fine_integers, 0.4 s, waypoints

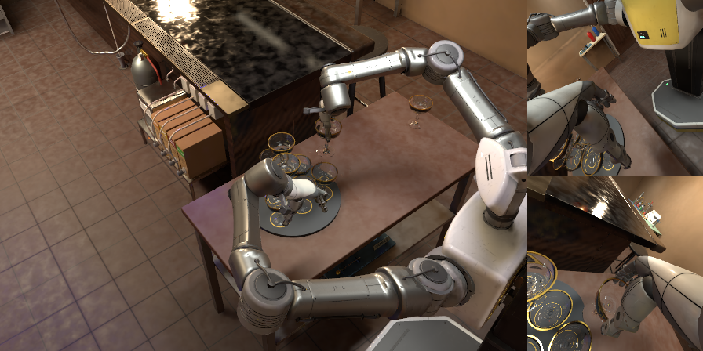R 678 -136 264, 0 0 -100, 68 -73 0, 81, tips 11 2 134, 25 98 136, 6 100 136, -11 98 131. L 477 203 281, 0 0 -100, 29 96 0, 103, tips 9 8 134, 25 -111 135, 7 -111 135, -11 -112 131. Base. Camera -78 864 1368, 50 -46 -73, -72 -69 -5
67830,-13648,26376,29204,11515,-51,8090,1062,189,13387,2479,9823,13633,643,9976,13557,-1138,9791,13126,47670,20316,28059,4597,31064,4,10321,899,830,13355,2536,-11109,13526,656,-11112,13547,-1123,-11167,13119,0,0,0

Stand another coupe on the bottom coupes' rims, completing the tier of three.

66927,-4595,26548,29195,11594,25,6687,561,1383,13389,2487,9728,13661,643,9022,13514,-1128,9659,13137,47700,20281,28136,4641,31045,96,10303,893,768,13357,2530,-11117,13567,650,-11139,13545,-1116,-11167,13110,3,7,2
